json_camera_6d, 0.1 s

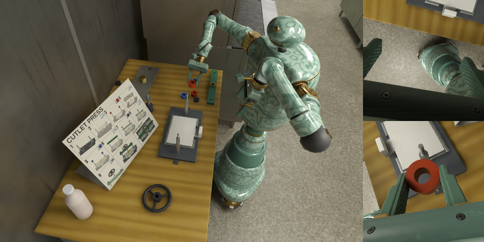R 64 -222 1380, -32 94 9, -91 -33 25, 42. L 244 -71 1013, -36 57 74, 16 -74 65, 110. Base. Camera 2051, 3 -65 -76
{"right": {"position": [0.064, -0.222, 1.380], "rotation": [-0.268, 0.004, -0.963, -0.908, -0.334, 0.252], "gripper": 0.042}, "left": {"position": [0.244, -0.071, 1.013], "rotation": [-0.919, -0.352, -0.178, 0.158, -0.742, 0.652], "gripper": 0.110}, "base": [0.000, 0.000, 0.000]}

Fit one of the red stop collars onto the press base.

{"right": {"position": [0.061, -0.217, 1.376], "rotation": [-0.268, 0.004, -0.963, -0.908, -0.334, 0.252], "gripper": 0.032}, "left": {"position": [0.244, -0.071, 1.013], "rotation": [-0.919, -0.352, -0.178, 0.158, -0.742, 0.652], "gripper": 0.110}, "base": [0.000, 0.000, 0.000]}
